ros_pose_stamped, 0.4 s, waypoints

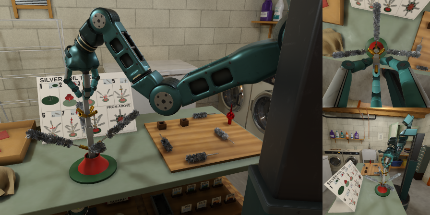R 216 561 292, 16 11 -98, 6 -99 -10, 16, tips 0 -18 152, 16 9 152, -11 6 151. Base. Camera -461 260 526, 93 8 -37, 8 -100 1
pose: {position: {x: 0.2160, y: 0.5610, z: 0.2915}, orientation: {x: -0.995, y: -0.026, z: -0.080, w: 0.051}}
gripper: {position: 0.0157}
thumb: {thumb_x: 0.0000, thumb_y: -0.0178, thumb_z: 0.1521}
index: {index_x: 0.0159, index_y: 0.0092, index_z: 0.1522}
middle: {middle_x: -0.0107, middle_y: 0.0062, middle_z: 0.1509}
base: {forward: 0.0000, left: 0.0000, turn_left: 0.000}

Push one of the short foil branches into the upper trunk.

pose: {position: {x: 0.2194, y: 0.5575, z: 0.3267}, orientation: {x: -0.995, y: -0.024, z: -0.081, w: 0.058}}
gripper: {position: 0.0558}
thumb: {thumb_x: 0.0000, thumb_y: -0.0381, thumb_z: 0.1521}
index: {index_x: 0.0332, index_y: 0.0193, index_z: 0.1522}
middle: {middle_x: -0.0321, middle_y: 0.0184, middle_z: 0.1524}
base: {forward: -0.0001, left: 0.0000, turn_left: 0.000}
